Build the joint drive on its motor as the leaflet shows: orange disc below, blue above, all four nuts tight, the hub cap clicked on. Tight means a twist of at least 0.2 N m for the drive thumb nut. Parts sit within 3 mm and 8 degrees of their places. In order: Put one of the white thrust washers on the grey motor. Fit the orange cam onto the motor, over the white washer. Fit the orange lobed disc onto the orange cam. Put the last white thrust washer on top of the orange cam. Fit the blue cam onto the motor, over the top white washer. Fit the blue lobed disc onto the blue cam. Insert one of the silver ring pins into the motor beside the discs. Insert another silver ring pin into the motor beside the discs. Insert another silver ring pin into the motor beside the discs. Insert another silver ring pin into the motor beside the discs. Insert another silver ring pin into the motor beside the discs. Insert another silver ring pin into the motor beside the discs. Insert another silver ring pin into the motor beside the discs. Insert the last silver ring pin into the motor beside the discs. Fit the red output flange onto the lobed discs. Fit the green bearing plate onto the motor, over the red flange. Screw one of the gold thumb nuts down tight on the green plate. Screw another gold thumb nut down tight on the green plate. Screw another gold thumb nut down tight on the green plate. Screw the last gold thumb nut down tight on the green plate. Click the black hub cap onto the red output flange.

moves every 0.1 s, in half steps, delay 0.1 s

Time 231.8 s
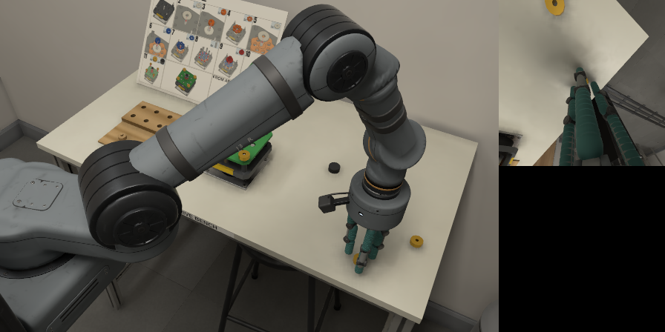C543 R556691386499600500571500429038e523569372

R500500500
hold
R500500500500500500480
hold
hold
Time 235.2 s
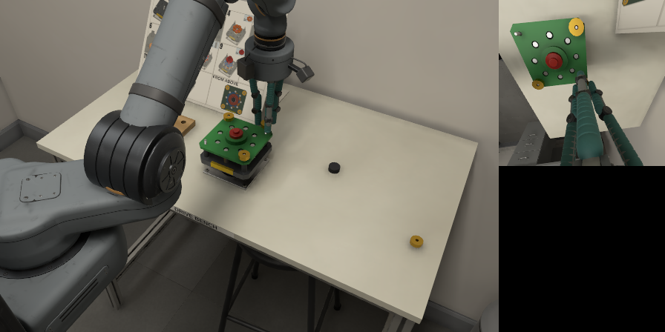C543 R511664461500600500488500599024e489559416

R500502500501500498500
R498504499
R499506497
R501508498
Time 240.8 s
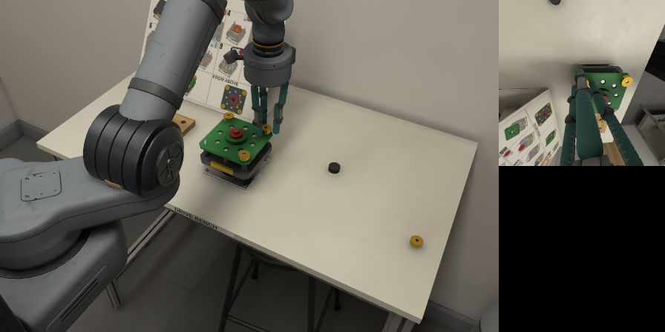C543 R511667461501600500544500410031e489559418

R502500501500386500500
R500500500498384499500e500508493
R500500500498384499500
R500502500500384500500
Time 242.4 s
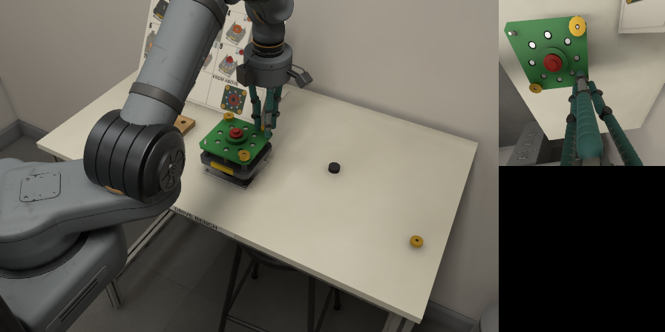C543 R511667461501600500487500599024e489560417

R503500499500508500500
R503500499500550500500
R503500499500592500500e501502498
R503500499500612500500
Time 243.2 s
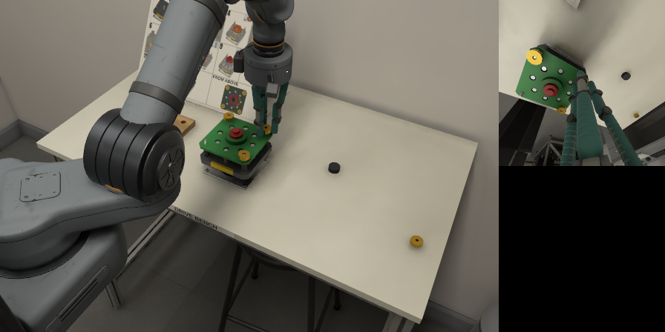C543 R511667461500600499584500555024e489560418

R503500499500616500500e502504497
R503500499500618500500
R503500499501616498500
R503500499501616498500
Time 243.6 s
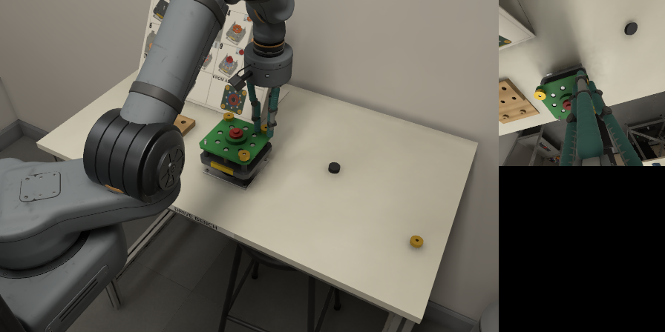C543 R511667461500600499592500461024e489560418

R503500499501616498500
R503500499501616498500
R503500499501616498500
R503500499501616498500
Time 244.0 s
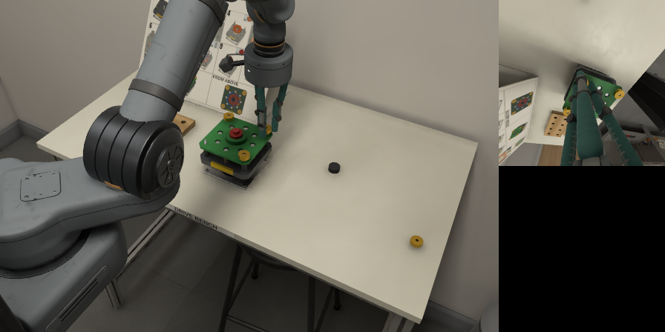C543 R511667461500600499539499408024e489559418

R503500499501616498500
R503500499501616498500
R503498499501616498500e500500500
R503498499499616497500
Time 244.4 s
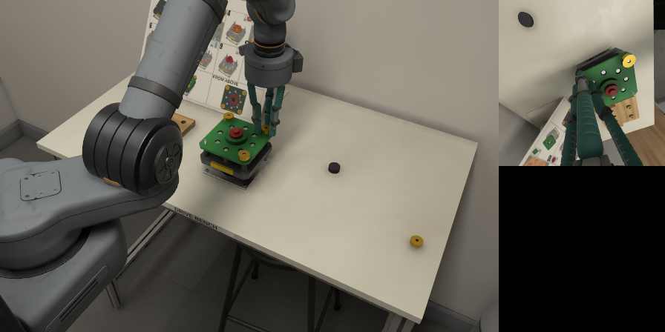C543 R511667461500600500455500411024e489558419

R503498499499616497500
R503498499499616497500
R503498499501616498500
R503498499501616498500
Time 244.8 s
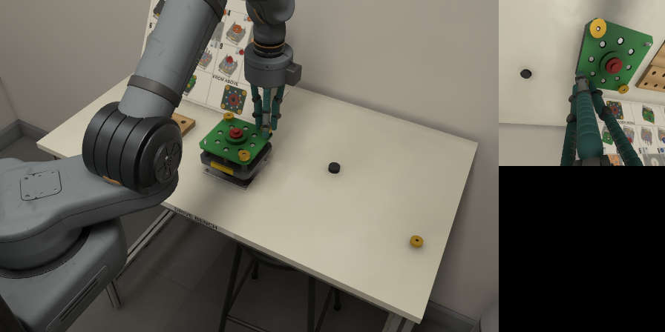C543 R511667461500600500403500477024e488558419

R503498499500608500500
R503498499500568500500
hold
R503498499498504499500
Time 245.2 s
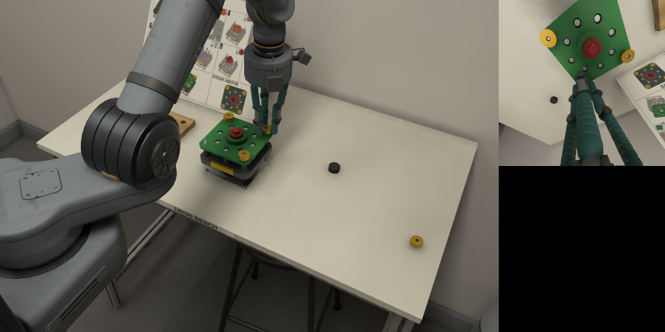C543 R511667461500600500408500539024e488557420

hold
hold
R503498499500498500510
R503498499500498500507
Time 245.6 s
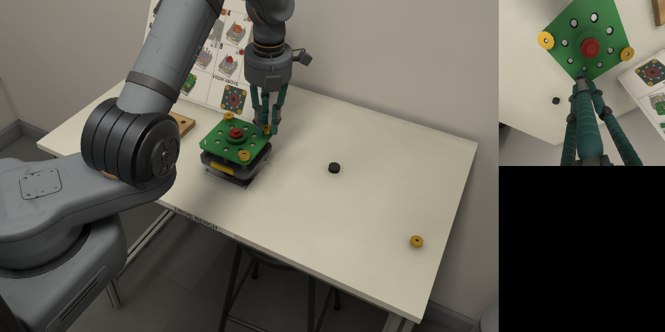C543 R511667461500600500408500540026e488557420

hold
hold
R497500501500492500500
R497500501500452500500e501506494
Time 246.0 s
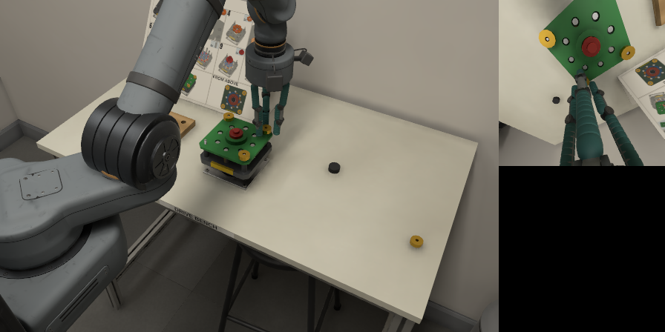C543 R511667461500600500407500537031e488557420

R500500500500408500500
R501502498500388500500
R500502500500384500500
R499500502500384500500
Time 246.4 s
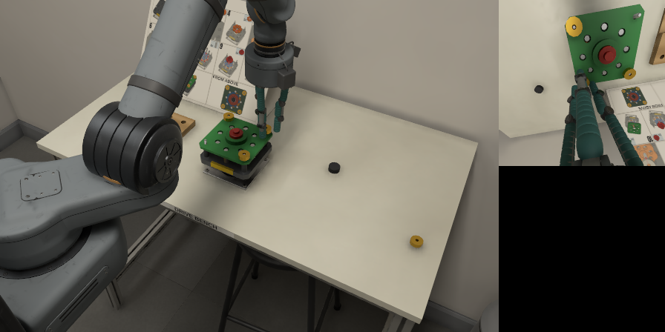C543 R511667461500600500407500462031e489558419

R500500500500384500500
R500500500500384500500
R500500500500384500500
R500500500500384500500
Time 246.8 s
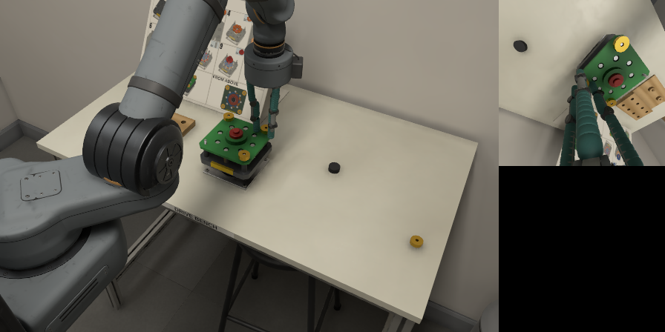C543 R511667461501600500469500405031e489558419

R500500500498384499500
R500500500498384499500
R500500500499384502500e503506495
R500500500499384502500
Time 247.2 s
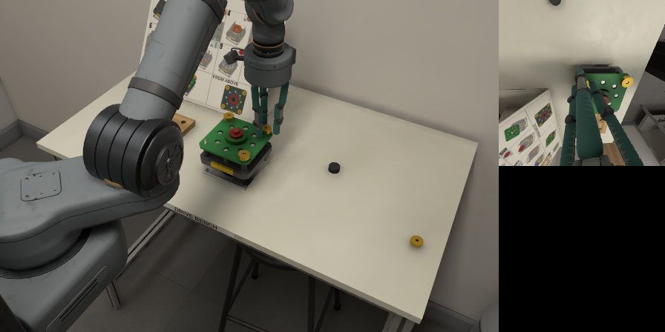C543 R511667461501600500544499410031e489559418

R501500498499384502500
R498500499500384500500
R499500502500384500500
R500500500498384499500
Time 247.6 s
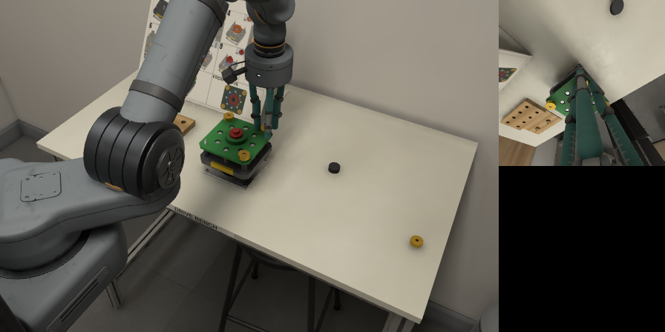C543 R511667461501600500599499487031e489559418

R501502498498384499500
R500502500499384502500
R500500500499386502500e503506495
R500500500500384500500
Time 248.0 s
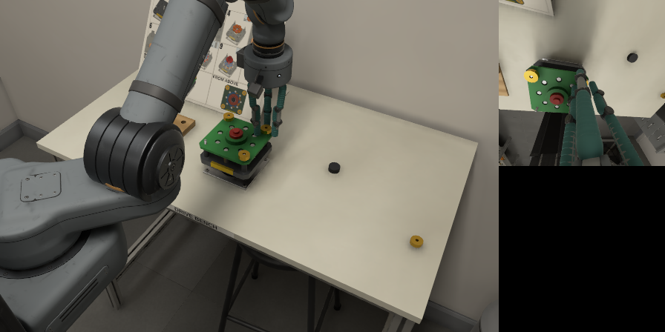C543 R511667461500600500581500559031e489560417

R500500500500384500500
R500500500498384499500
R499500502498392499487
R499500502500432500500
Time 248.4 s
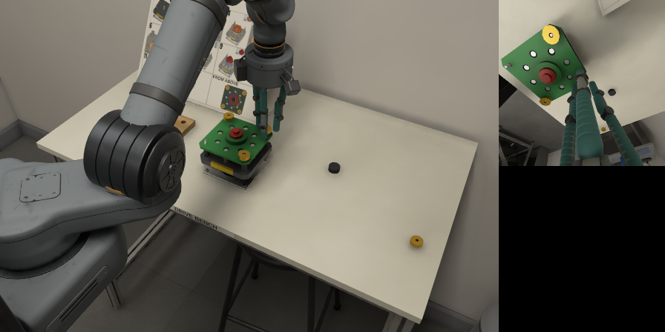C543 R511668461501600499498501600031e489560417

R500500500500476500500
R501500498
hold
hold
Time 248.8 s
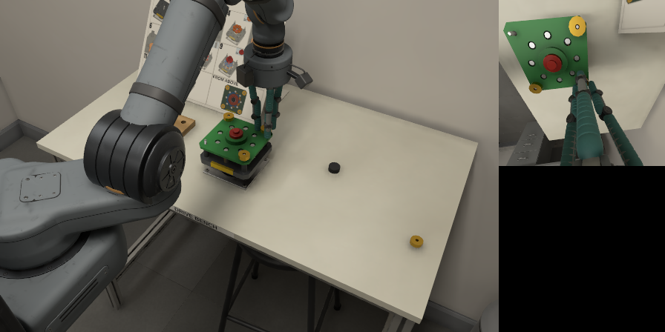C543 R511668461500600500488501599024e489560417

R503500499500508500500
R503500499500548500500
R503500499500592500500
R503500499500614500500e500502496
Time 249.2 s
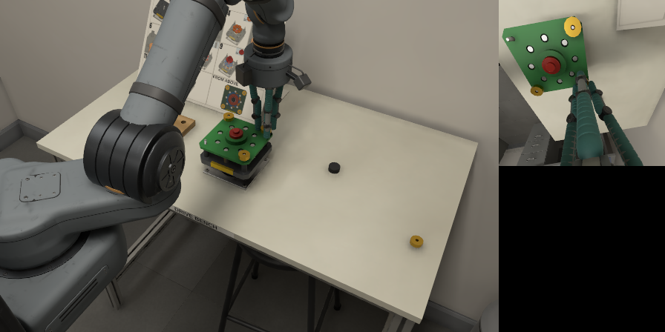C543 R511668461500600499523500597024e489560418

R503500499500616500500
R503500499501616498500
R503500499501616498500
R503500499500616500500
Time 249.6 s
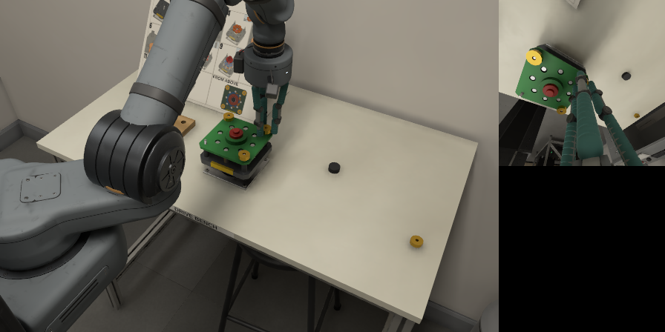C543 R511668461501600499589500545024e489560418

R503500499500616500500
R503498499501616498500
R503498499501616498500
R503498499501616498500e500500496
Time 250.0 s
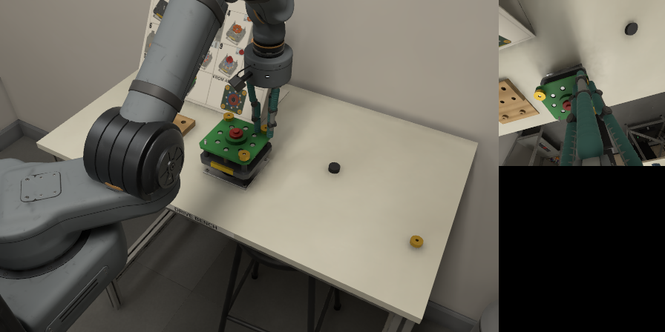C543 R511668461500600499596500471024e489559418

R503498499501616498500
R503498499501616498500
R503498499501616498500
R503498499501616498500
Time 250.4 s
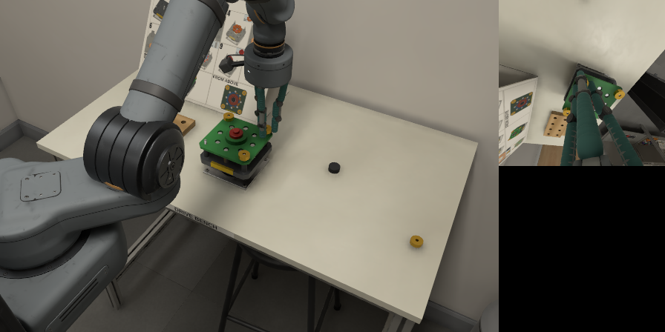C543 R511668461500600499529499404024e489559418

R503498499501616498500
R503498499501616498500
R503498499501618498500
R503498499501616498500e498496496
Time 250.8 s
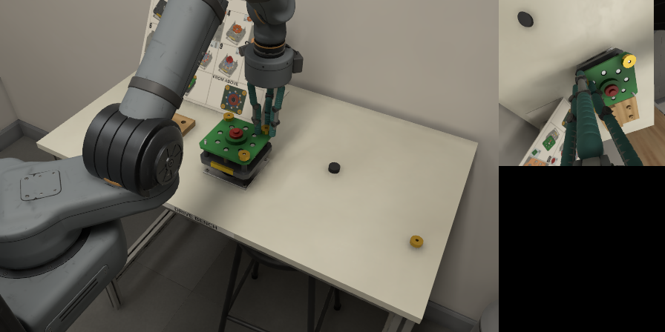C543 R511668461499600500455499411024e489558419

R503498499499616497500
R503498499499616497500
R503498499499616497500
R503498499501616498500
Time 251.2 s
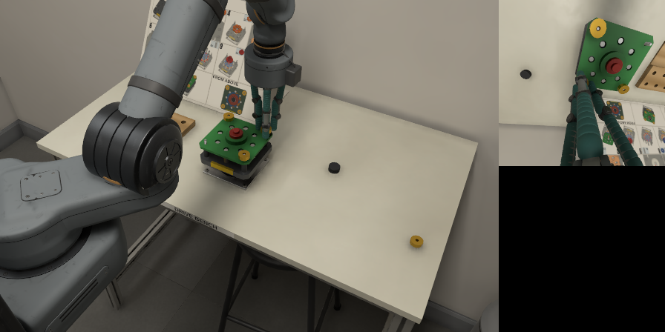C543 R511668461500600500403500477024e489558419

R503498499500608500500
R503498499500568500500
hold
hold
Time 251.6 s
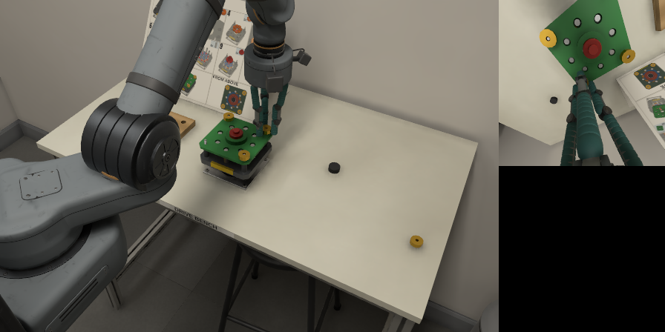C543 R511668461500600500408500539024e488557420

hold
R503498499500500500510
R503498499500500500507
hold
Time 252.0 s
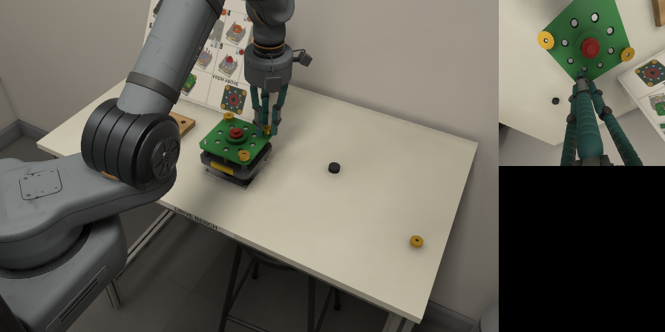C543 R512667461500600500408500540031e488557420

hold
R497500501498472499500
R497500501498426499500e499506497
R499500502500396500500
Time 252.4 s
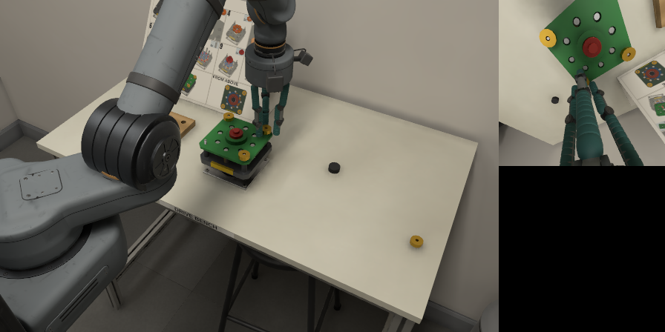C543 R511667461501600499401501515031e488558420

R501502498500386500500
R500500500500384500500
R497500501499384502500
R500500500499384502500
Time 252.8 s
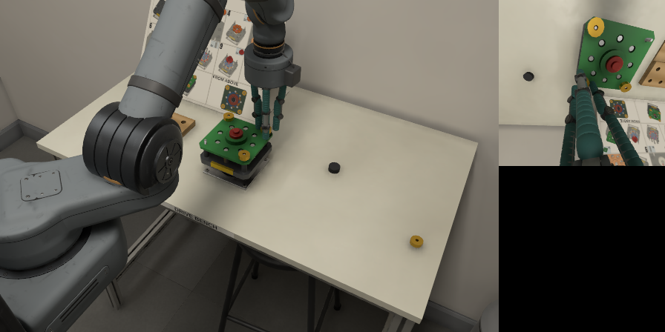C543 R511667461501600499424500434031e488558419

R501500498500384500500
R500500500500384500500
R500500500500384500500
R500500500500384500500e504508493
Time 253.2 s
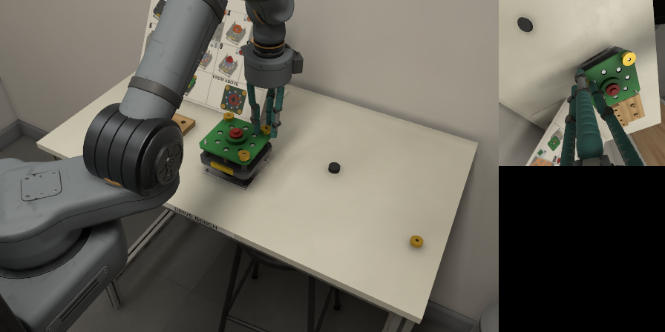C543 R511668461501600500502500400031e489558419

R500500500499384502500
R500500500499384502500
R500502500500384500500
R500502500500384500500
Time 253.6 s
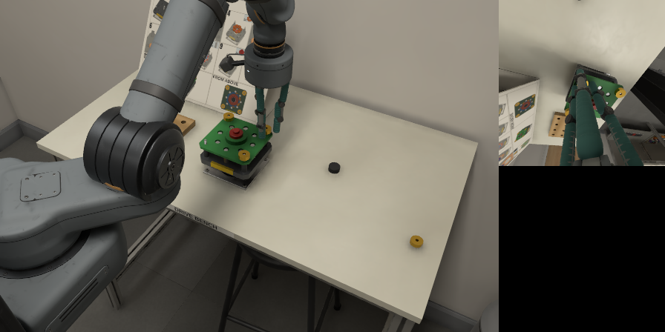C543 R511668461500600500578500437031e489559418

R500500500498386499500
R500500500498386499500
R499500502500384500500
R500500500499384502500
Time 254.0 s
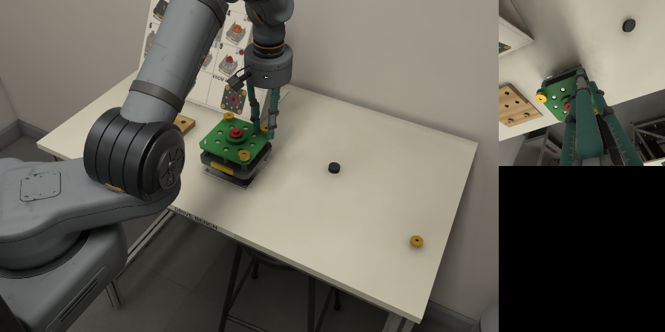C543 R511668461501600500598499519031e489560418

R500500500497384501500
R500500500500384500500e502508497
R500500500500384500500
R501500498500384500500
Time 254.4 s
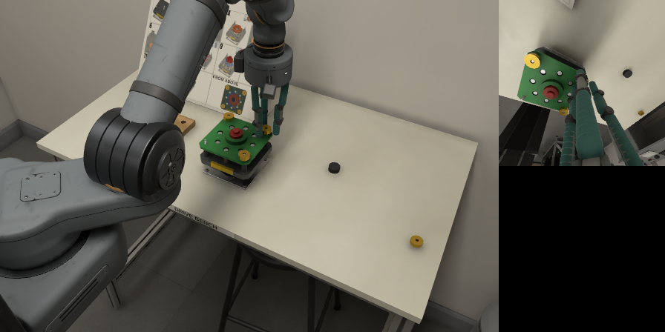C543 R511668461500600500558500582031e489561417

R500500500500384500500
R500500500498410499487
R500500500498456499500
hold
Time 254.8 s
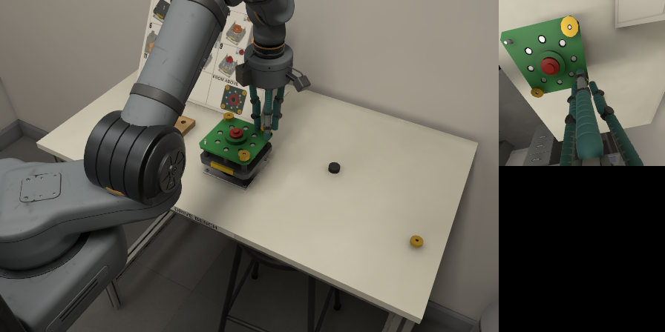C543 R511668461501600500489501599030e489561417

hold
hold
hold
R503500499500526500500
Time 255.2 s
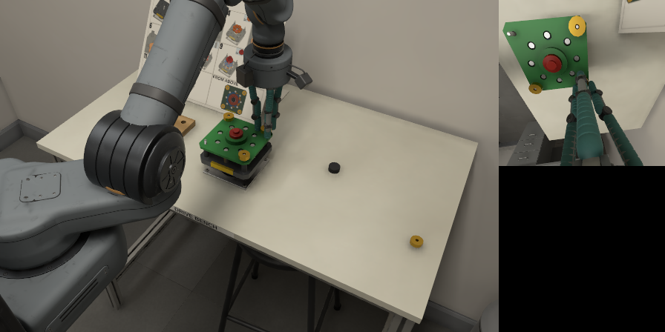C543 R511668461501600499488501599024e489561417

R503500499502572501500
R503500499502606501500
R503500499500616500500
R503500499500618500500e501502498
